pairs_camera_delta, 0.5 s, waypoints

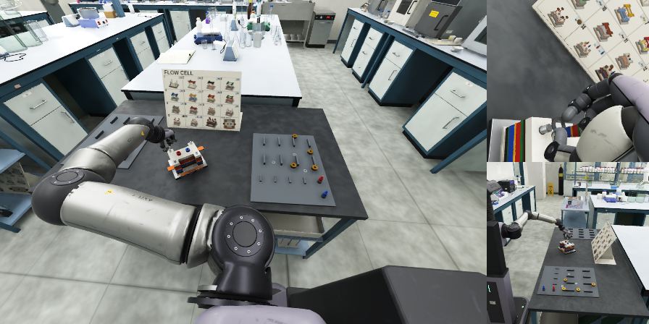R -315 -63 717, 0 65 76, 14 -75 65, 4, tips 14 26 91, 15 48 92, 6 37 56, -8 35 50. Base. Head -86 49. Camera 605, 0 -66 -75

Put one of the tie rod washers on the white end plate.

position x=+0 y=+6 z=+7 grip=-3 thumb thumb_x=+0 thumb_y=+3 thumb_z=-1 index index_x=+1 index_y=-4 index_z=-2 middle middle_x=+0 middle_y=+0 middle_z=+0 ring ring_x=+0 ring_y=+0 ring_z=+0 | base forward=+0 left=+0 turn_left=+0.0 | head pan=+0.1 tilt=+0.0
